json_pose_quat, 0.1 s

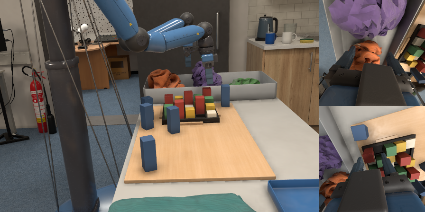R 539 30 148, 9 -1 -100, -5 -100 0, 55. L 454 282 185, 0 0 -100, 0 -100 0, 94. Base. Camera 382 -1309 480, -6 95 -32, 100 4 -6
{"right": {"position": [0.539, 0.030, 0.148], "rotation": [0.003, 0.999, -0.026, 0.047], "gripper": 0.055}, "left": {"position": [0.454, 0.282, 0.185], "rotation": [0.000, -1.000, 0.000, 0.000], "gripper": 0.094}, "base": [0.000, 0.000, 0.000]}

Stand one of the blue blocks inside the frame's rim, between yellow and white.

{"right": {"position": [0.591, 0.043, 0.149], "rotation": [0.004, 0.996, -0.039, 0.075]}}
